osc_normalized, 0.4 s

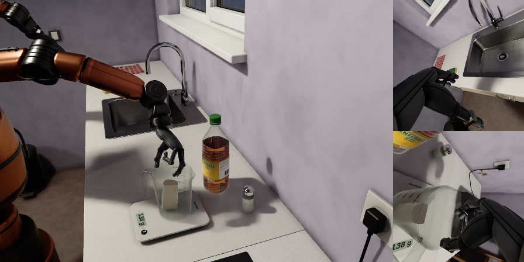R 89 -812 182, -44 18 -88, -16 -98 -12, 53, tips 12 7 104, 20 72 105, 5 71 105, -8 34 55. L 458 -89 370, 0 0 -100, -100 0 0, 81, tips 13 10 103, 18 -89 104, 3 -89 105, -11 -90 102. Camera -554 -1180 681, 82 34 -46, 37 -93 -4

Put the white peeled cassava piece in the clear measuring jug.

[-0.175, 0.175, 0.407, 0.000, 0.000, 0.000, -0.30, 0.000, 0.000, 0.000, 0.000, 0.000, 0.000, 0.000, 0.000, 0.000, 0.000, 0.000, 0.000, 0.000, 0.000, 0.000, 0.000, 0.000, 0.000, -1.00, 0.000, 0.000, 0.000, 0.000, 0.000, 0.000, 0.000, 0.000, 0.000, 0.000, 0.000, 0.000]
